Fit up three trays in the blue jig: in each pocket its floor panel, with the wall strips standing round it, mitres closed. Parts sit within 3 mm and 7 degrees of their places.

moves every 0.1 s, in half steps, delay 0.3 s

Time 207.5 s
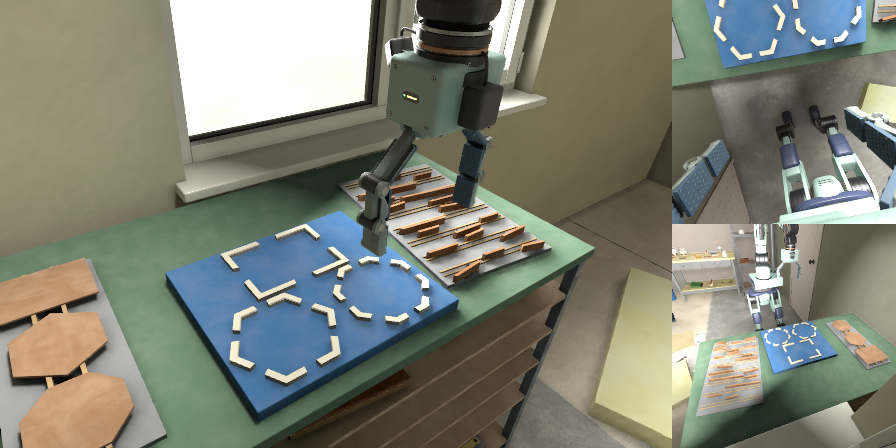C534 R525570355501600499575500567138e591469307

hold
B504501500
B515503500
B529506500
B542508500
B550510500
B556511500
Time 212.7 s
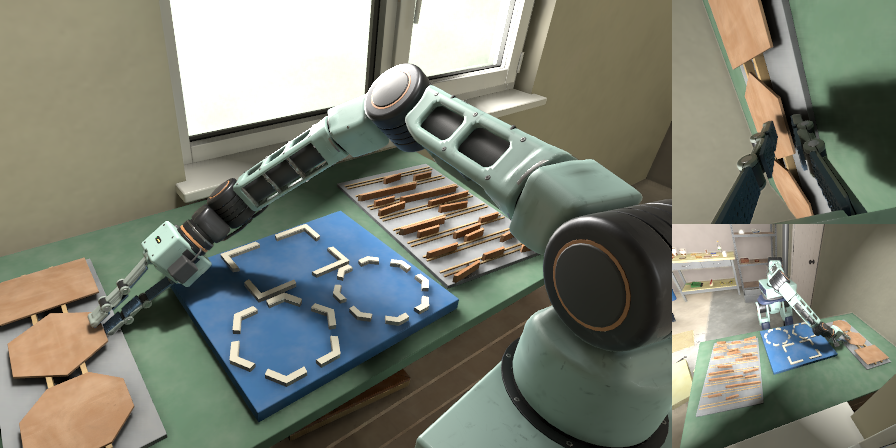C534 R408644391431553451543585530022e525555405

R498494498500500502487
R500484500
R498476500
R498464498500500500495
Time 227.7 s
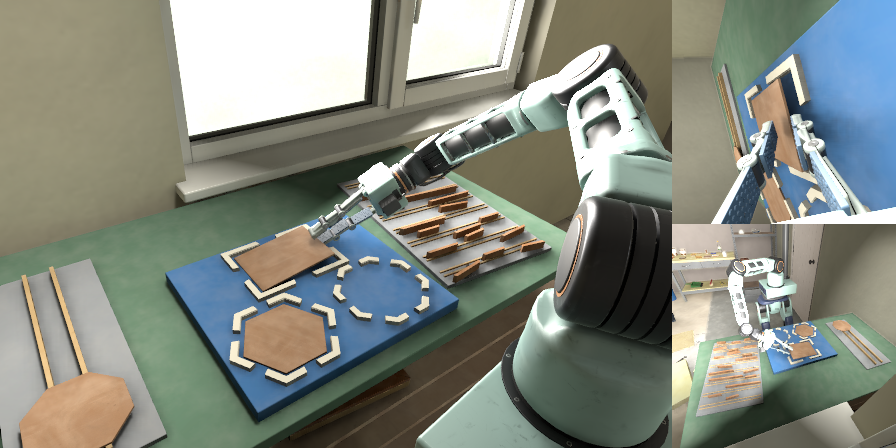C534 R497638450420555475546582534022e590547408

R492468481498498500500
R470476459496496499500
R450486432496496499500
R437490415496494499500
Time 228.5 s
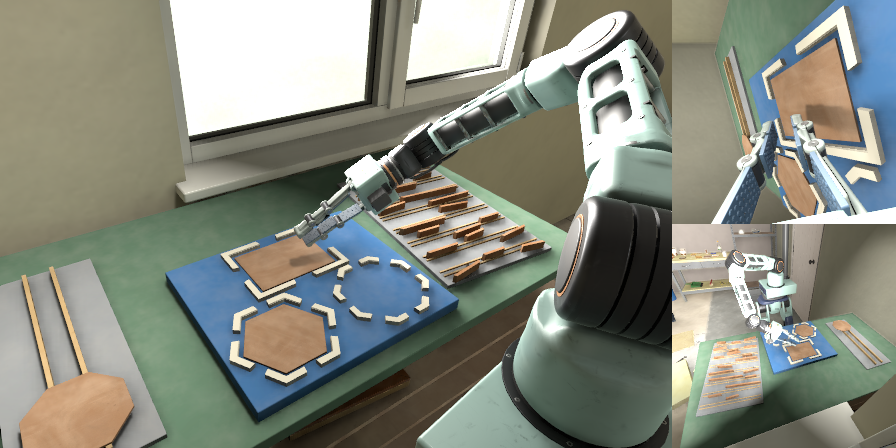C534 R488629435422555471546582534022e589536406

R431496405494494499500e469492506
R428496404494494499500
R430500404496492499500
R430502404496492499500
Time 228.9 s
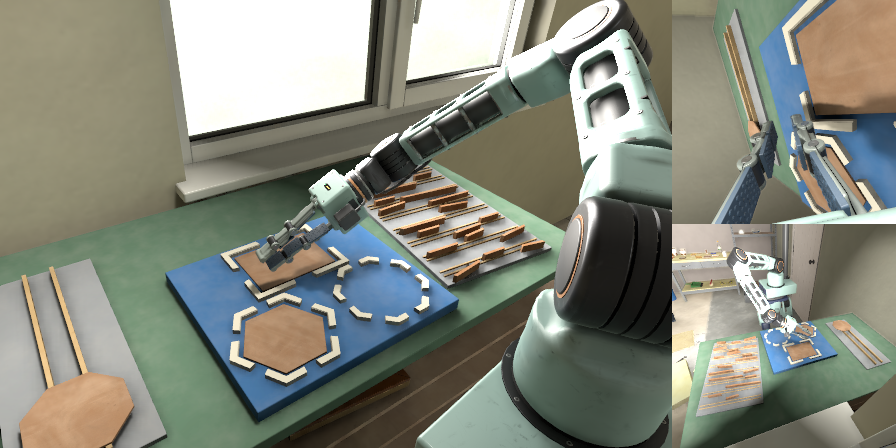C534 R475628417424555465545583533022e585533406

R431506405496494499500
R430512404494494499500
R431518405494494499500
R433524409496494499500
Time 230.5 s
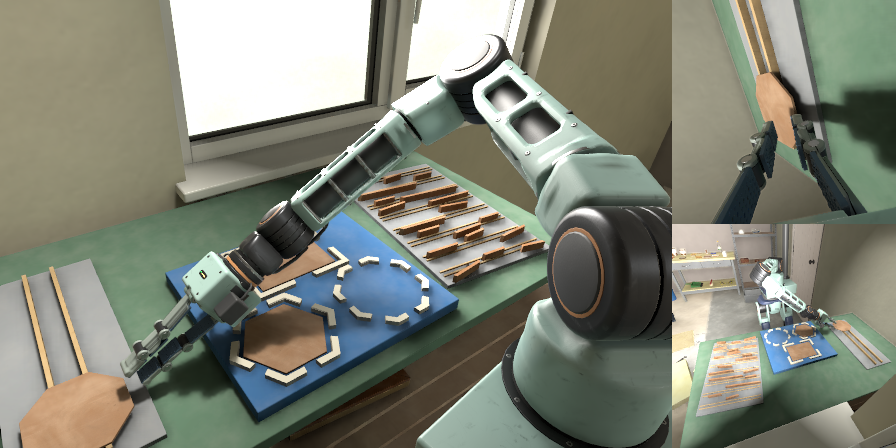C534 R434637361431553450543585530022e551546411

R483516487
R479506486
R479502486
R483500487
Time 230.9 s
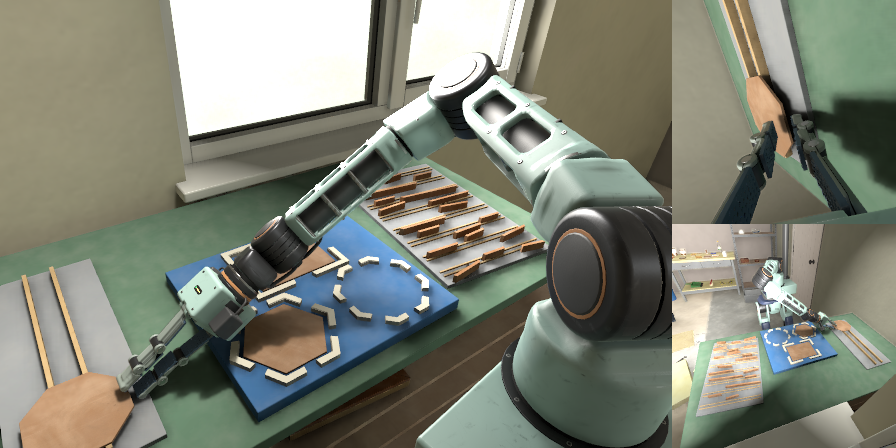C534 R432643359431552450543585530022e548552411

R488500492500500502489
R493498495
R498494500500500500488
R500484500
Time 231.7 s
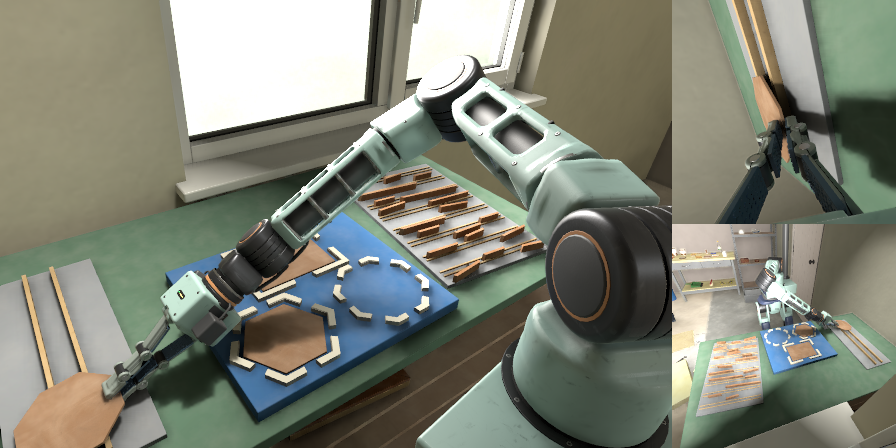C534 R427641356431552450542585530008e543553411

R500440500
R500448500
R502460500
R512470508
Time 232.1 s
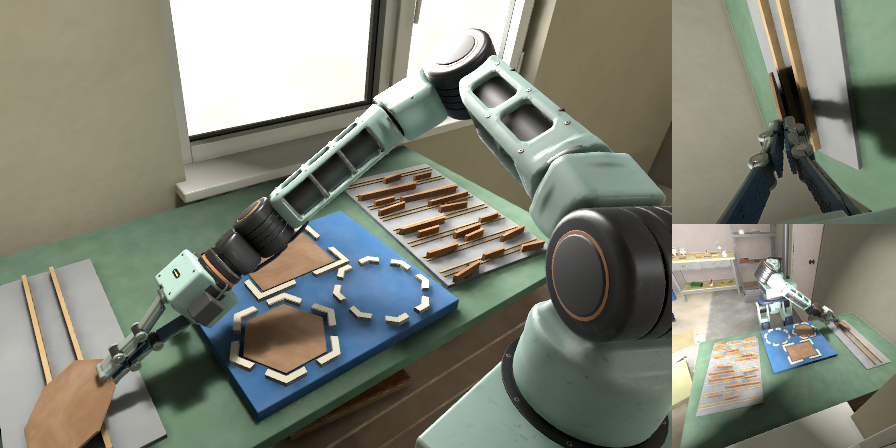C534 R427631356431552450543585530003e544544410

R530476519
R558486536498500502500
R579496552
R598500563
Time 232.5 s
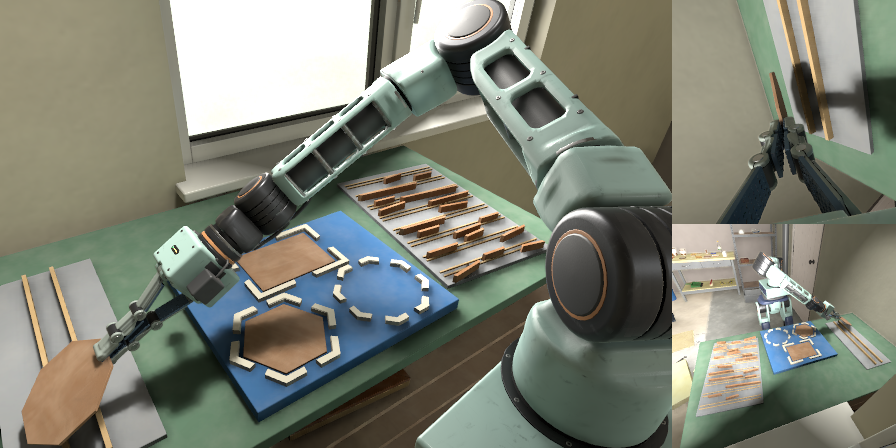C534 R429622357431553450543585530003e546535408

R607500567498498500500
R609498568498498502500
R609498570
R609498568498498500500
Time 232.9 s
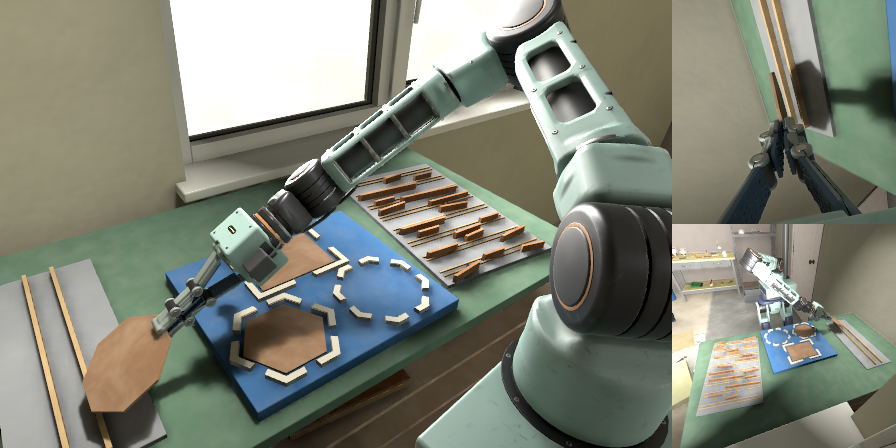C534 R444621367430552451542586530003e563531409

R609498570498498500500
R607498569498498502500
R607498569
R607502569
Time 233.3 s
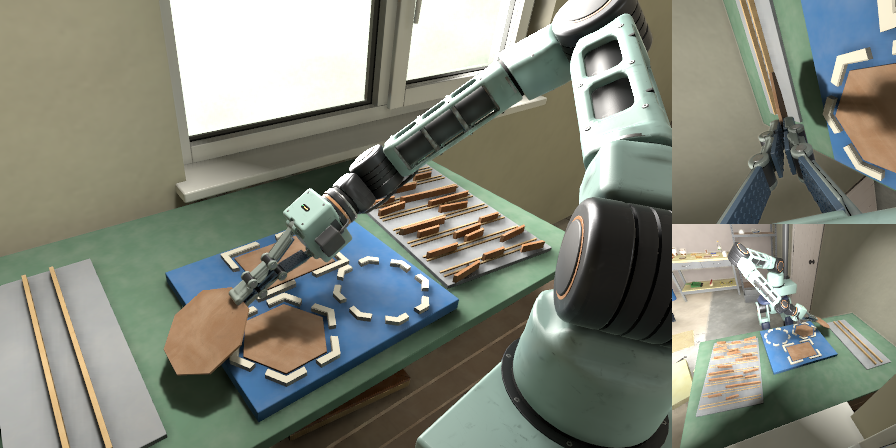C534 R471620384430550449540587529003e583527405

R609504570498498500500
R607506569
R607510569498498502500
R607512569
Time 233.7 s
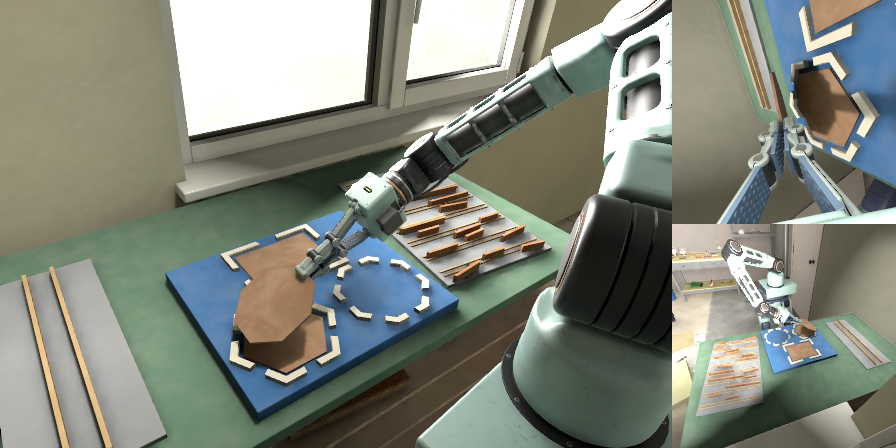C534 R495620400429549449539587529003e596525400

R607516569
R595516561498500502500
R588516556
R563514543
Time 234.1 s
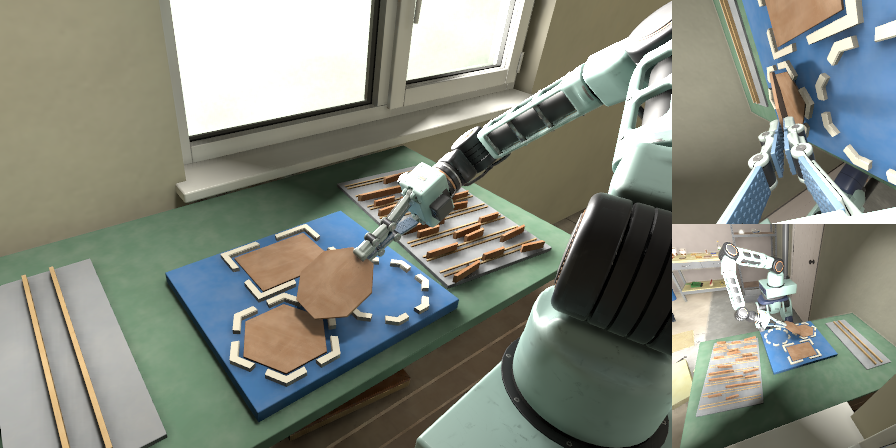C534 R519622415429547448538588528003e604529397

R540510527
R517506513
hold
hold
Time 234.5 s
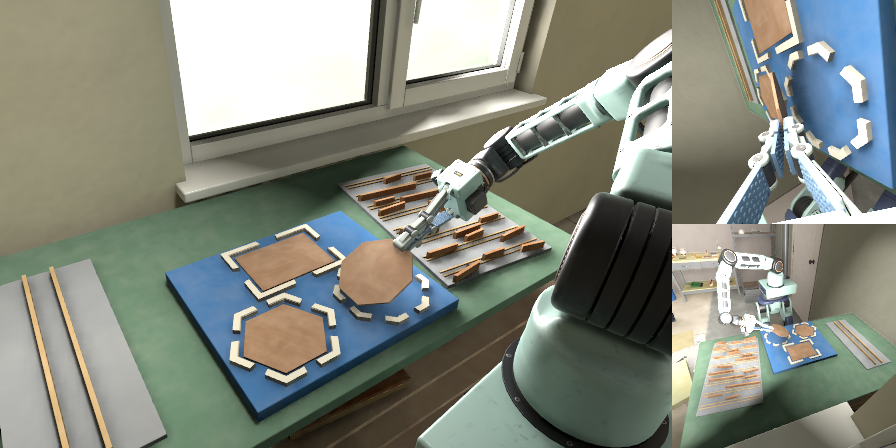C534 R536625426428546448537589527003e607537397

hold
R500504500
R500508500
R500514500
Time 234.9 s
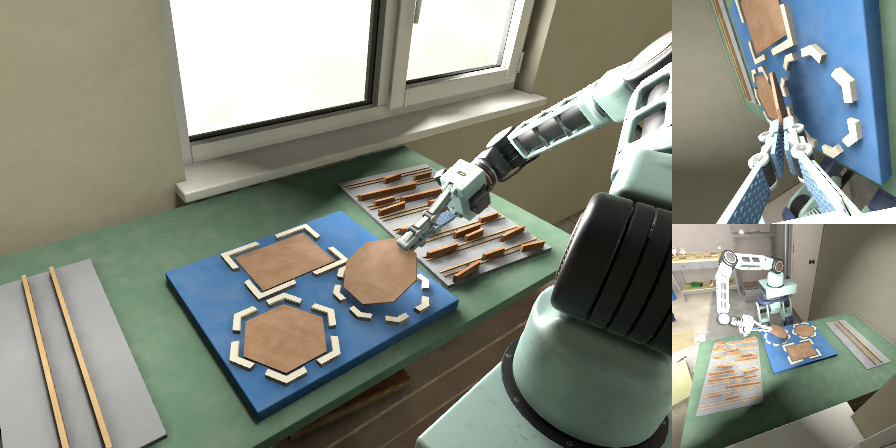C534 R537625427429546448537589528003e607538398

R500518500
R500514500
R500508500
R500504500
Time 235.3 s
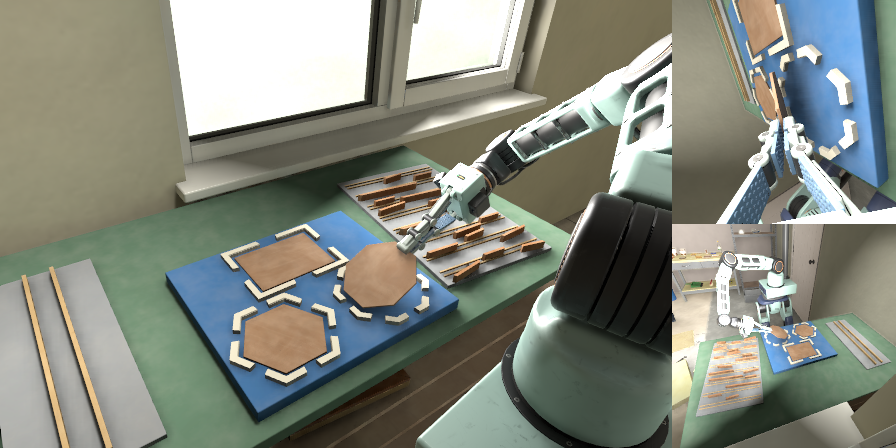C534 R537628427429546447537589528003e607539398

hold
hold
R500502500500500498500
R500504502502500498516
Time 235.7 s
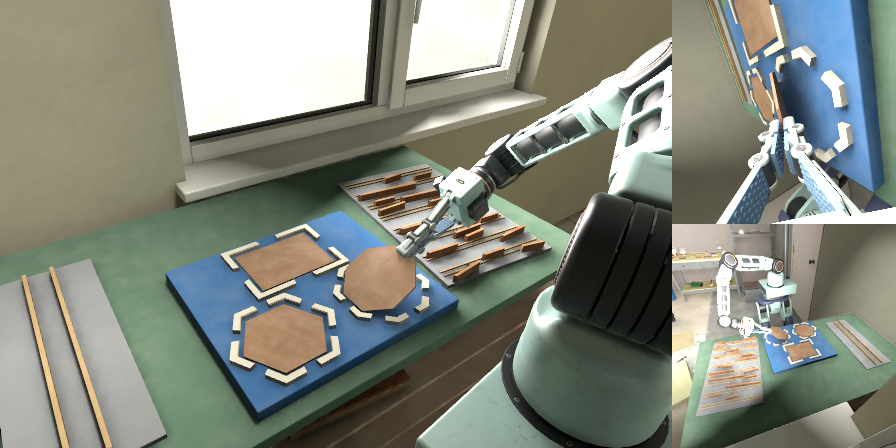C534 R537630427428546448537589528003e607541399

R502502502
R502502502
R505512503503500495500
R507526505508500488500
R511532506509500486500
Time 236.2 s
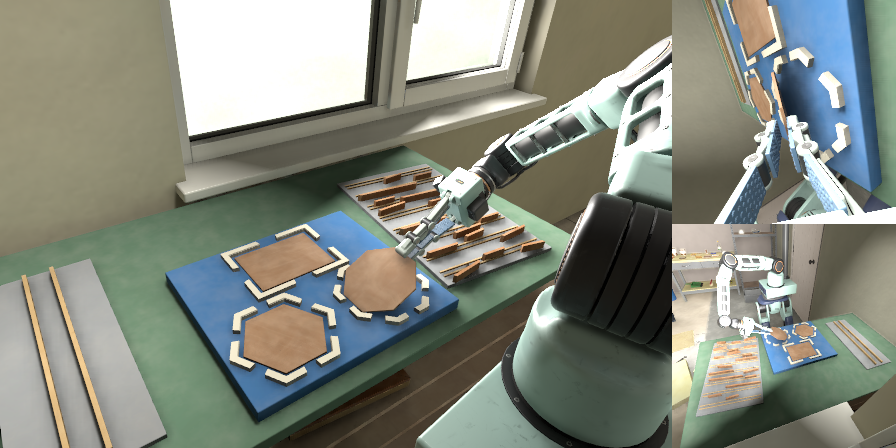C534 R537630427429547448538588528018e607541399

R512532508508500488500
R510524508507500493500
R507510507505500495500
R512498508
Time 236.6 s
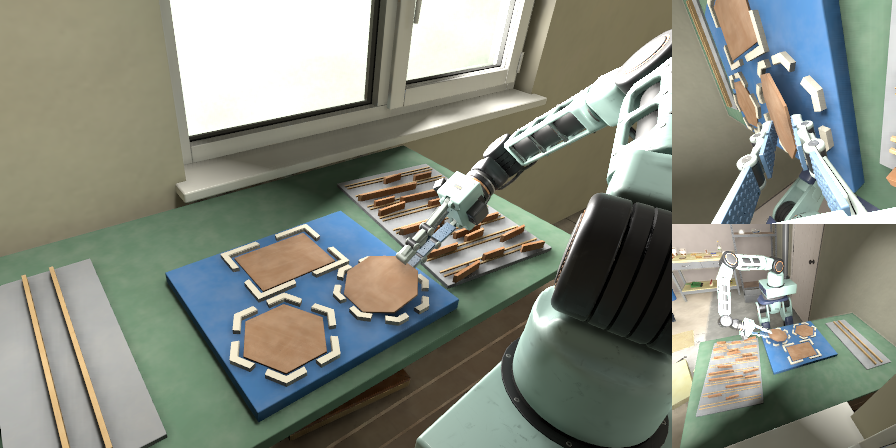C534 R539636428433555451545583533022e606539399

R516486511
R518474517502498498500
R513466524503492495495
R492464532510478488500e457484521
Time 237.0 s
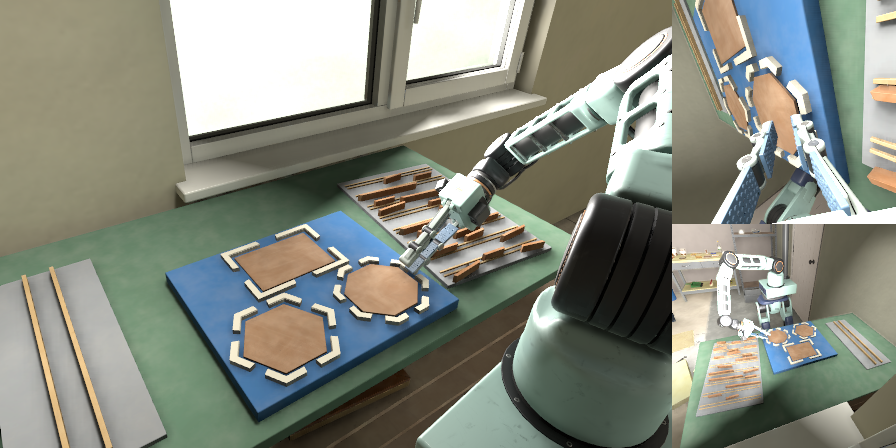C534 R541637430435559452547581535022e605539399

R472470544517462480500
R453474562528442474500
R443480574537430472500
R436482582546426475500
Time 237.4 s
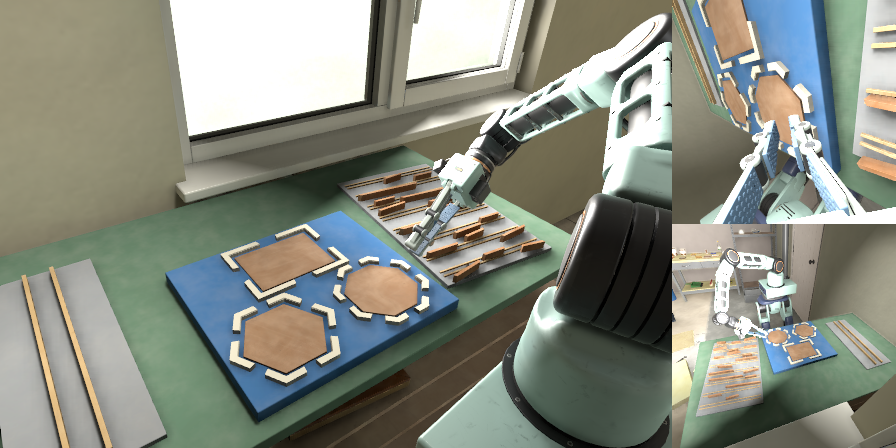C534 R543631435441563450548577542017e601535401

R439486583549424480500
R438494588553422488500
R437506586552426496500
R442518580549430503500
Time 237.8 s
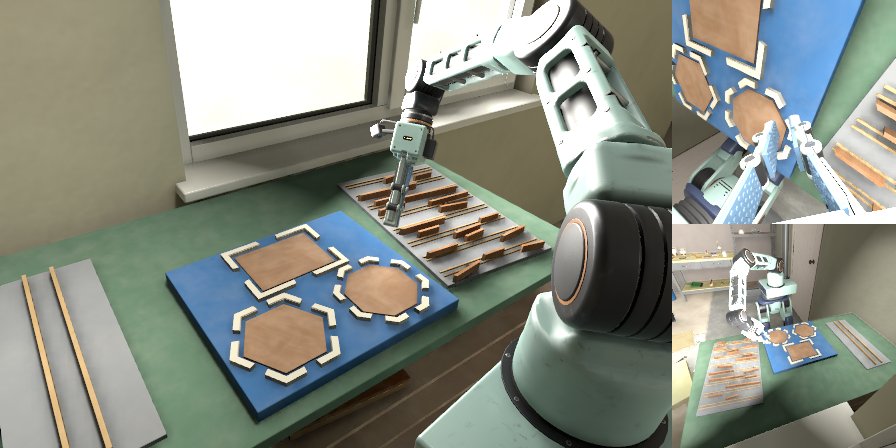C534 R530626452485587453525549583017e574533408

R449526571544436508500
R458526555534452508500
R474518536522470508500
R487510517511486506500
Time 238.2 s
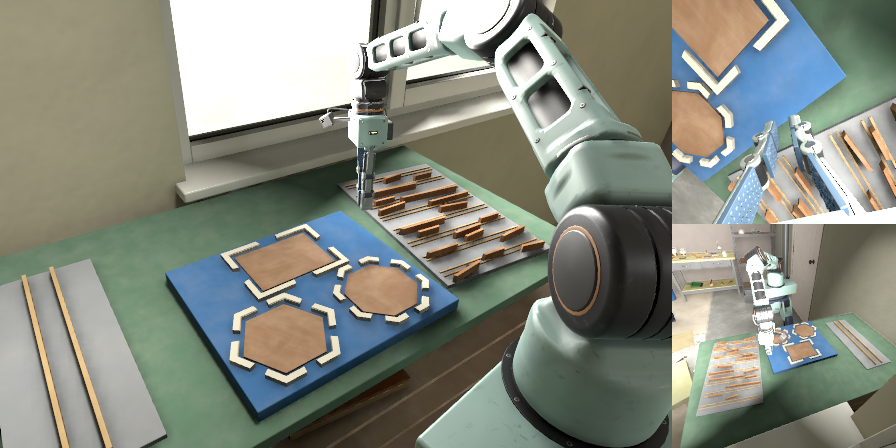C534 R517628470504599486475514596017e556529408

R497504507504496501500
hold
hold
hold
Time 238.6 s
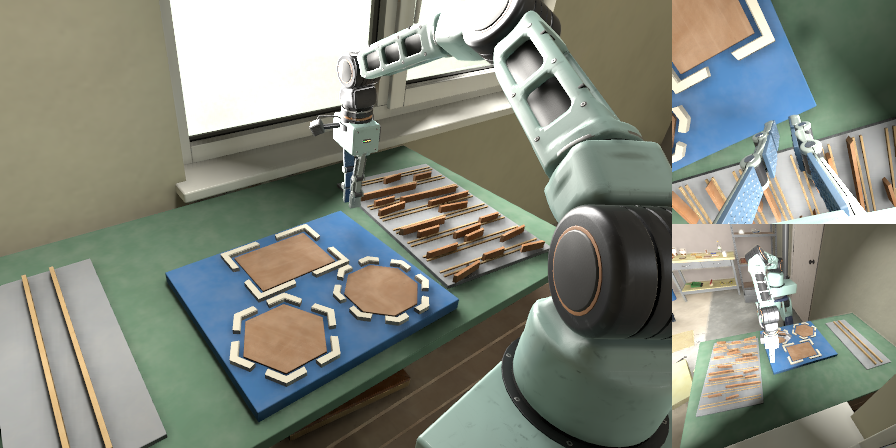C534 R512631476501600500457501590017e555528408

B499498500
B499493500
B499488500
R502500500 B499484500
B498480500
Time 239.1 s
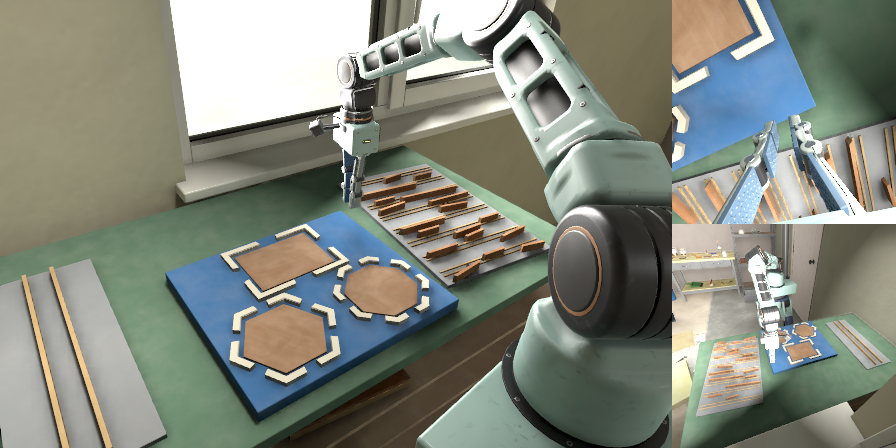C534 R512631477501600500457500590017e555528408

B497477500
B497473500
B497470500
B497468500
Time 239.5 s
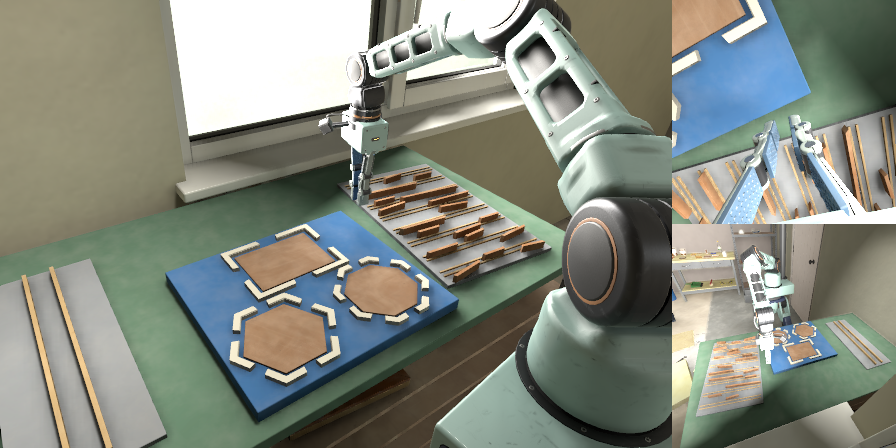C534 R517631480501600500457500590017e561528412

B497466500
B497464500
B497463500
B497463500
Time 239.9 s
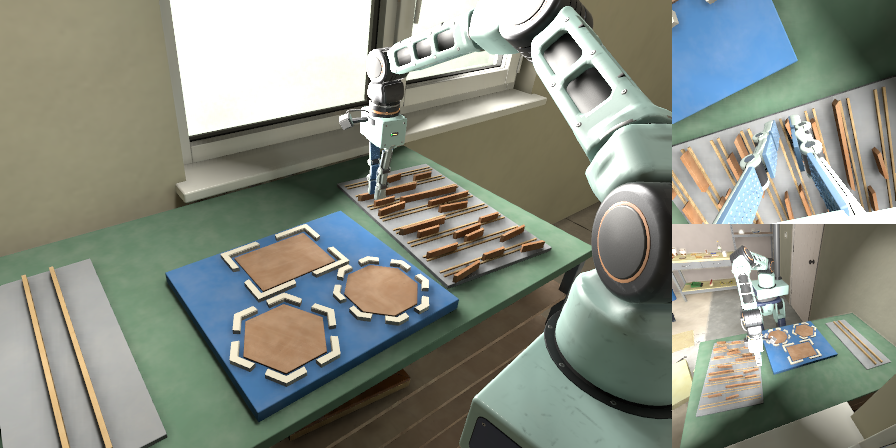C534 R527631487501600500457500590017e572528419

B497464500
B497465499
B496466499
B497468500
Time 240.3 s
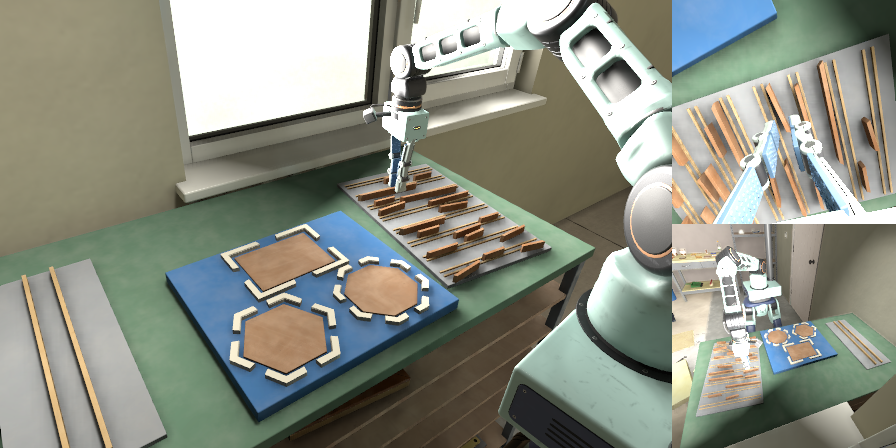C534 R540631497501600500457500590017e585528429

B497471500
B498474500
B498478500
B498482500
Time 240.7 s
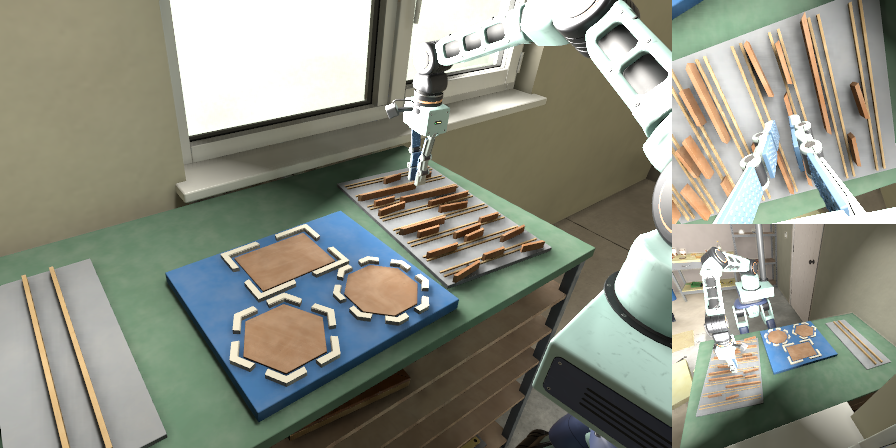C534 R554631507501600500457500590017e597528438

B499486500
B499490500
B499494500
R500500500
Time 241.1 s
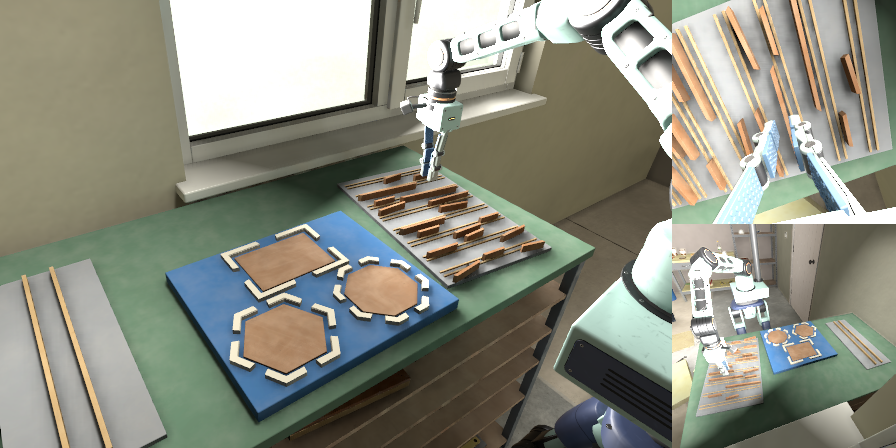C534 R561631512501600500457500590017e606528444

hold
hold
hold
hold
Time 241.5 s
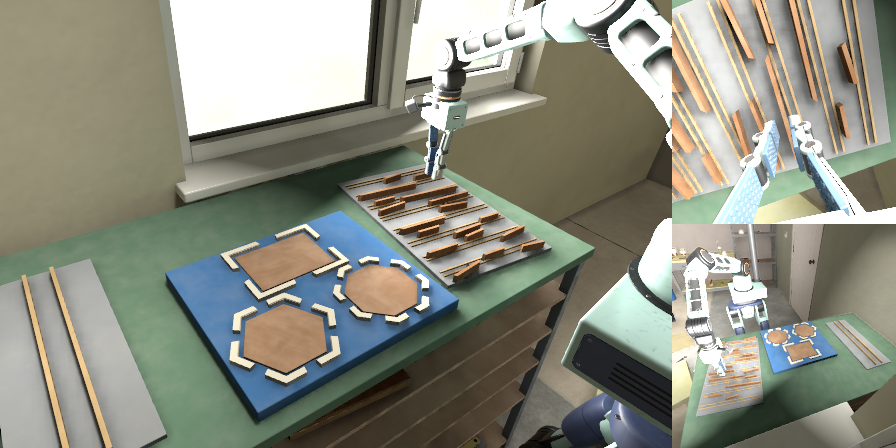C534 R565631514501600500457500590017e608528446

R500510500
R500524500
R500538500498498502500
R498546500
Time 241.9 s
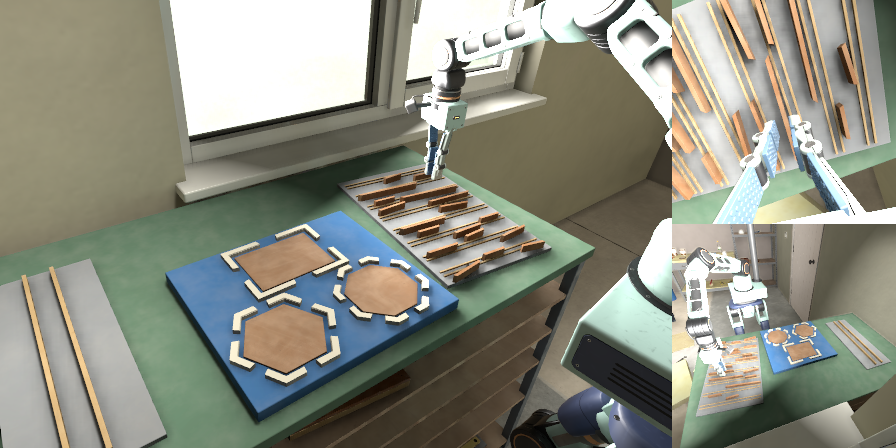C534 R564631514501600500457500590017e608528446

R498542500
R500532498
R500520500
R500512500500500500483
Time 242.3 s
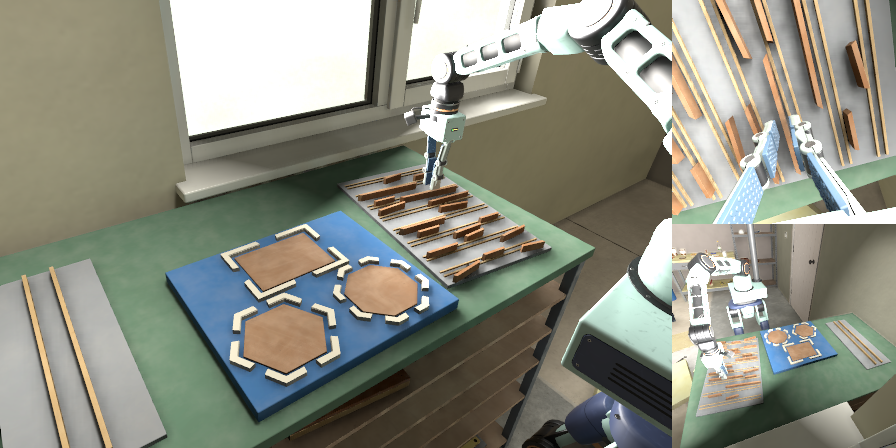C534 R564640514500600499456501590017e608533447

R500506500
hold
hold
hold
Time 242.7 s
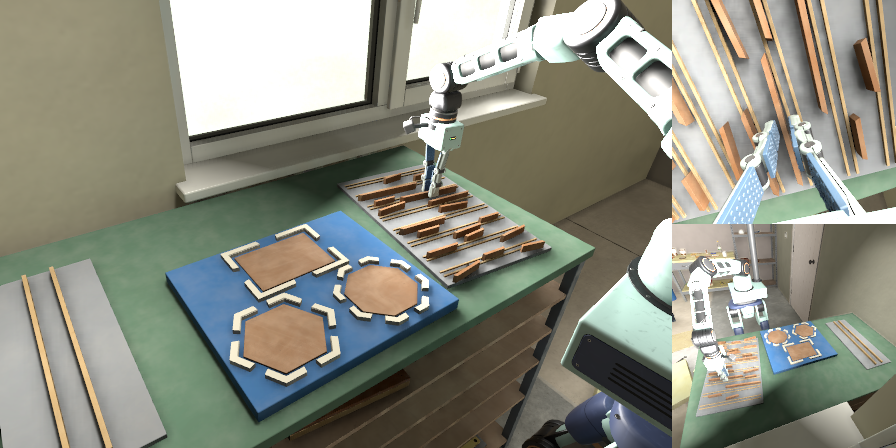C534 R564644514500600499456501590013e607536448

hold
R500498500
R500490500
R498480500
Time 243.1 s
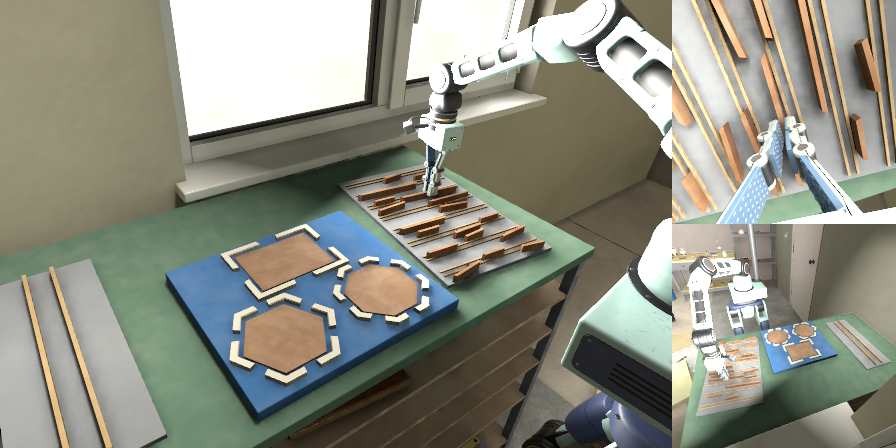C534 R564644514500600499456501590005e607536448

R498464500
R493454495
R477452484
R457462470498498500500
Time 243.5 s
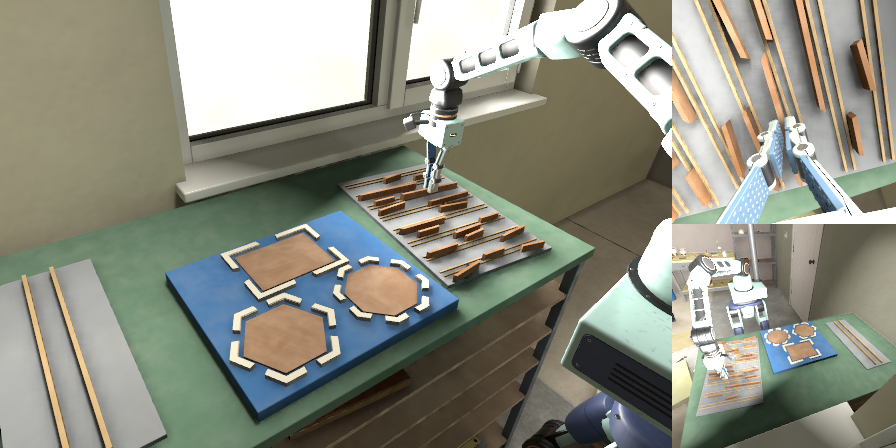C534 R564641514500600499456500590005e607535447

R432476456500496500500
R414488443500494500500
R402494436498494500500e455486486
R400494434498494500500e453490487
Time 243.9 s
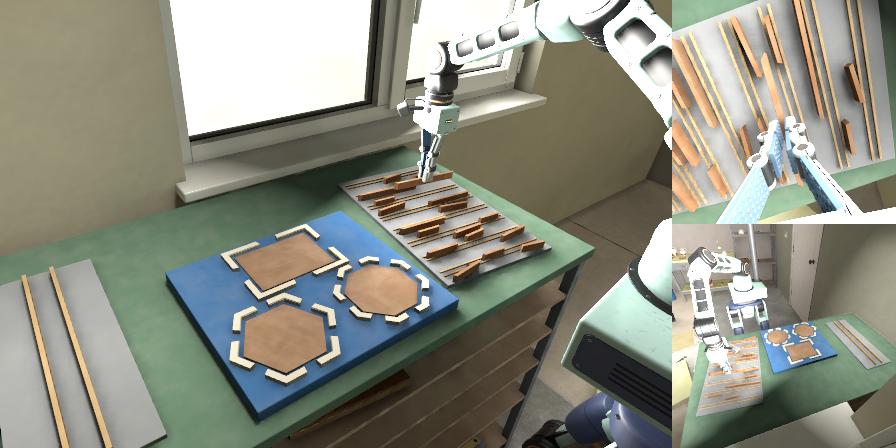C534 R559632511500600499456500590005e606528445

R399496432500494500500e446490484
R397496430500494500500e441494481
R397496432e441500481
R395494433498496502500
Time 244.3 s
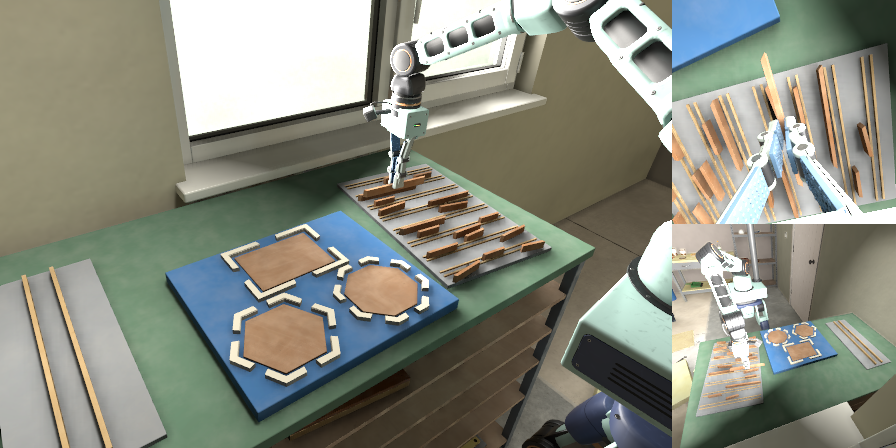C534 R536630495500600499451501587005e596523442

R400496434500494502500
R397500432500494500500
R397504430500494500500
R397508432500494502500
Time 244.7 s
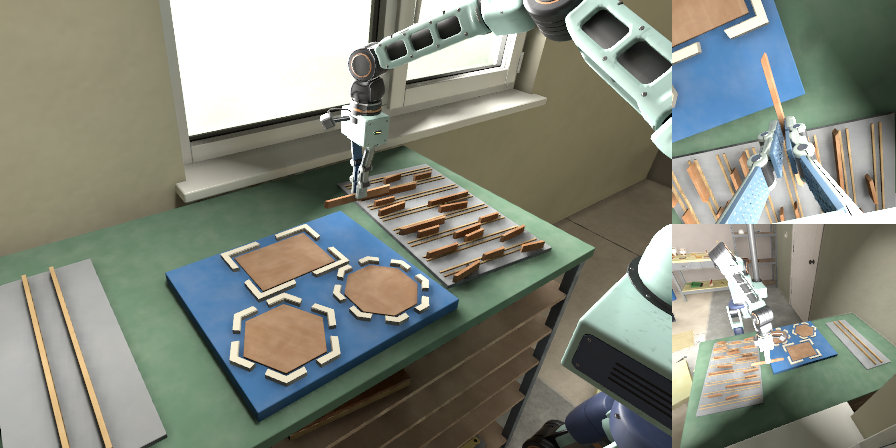C534 R516629482500600499449501586005e582523438

R400508434500494502500
R397512432500494500500
R407514441500496500500
R421516448500496502500
